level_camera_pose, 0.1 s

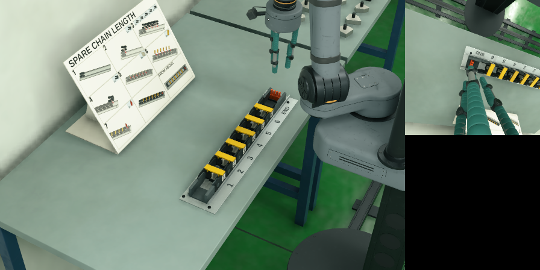R 222 1128 1568, 0 100 1, 51 1 -86, 38. Base. Camera 1272, 0 67 74, 100 0 0
R556782642500600501551501414038 B500500500

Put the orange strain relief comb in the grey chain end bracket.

R556773642501600500551500414078
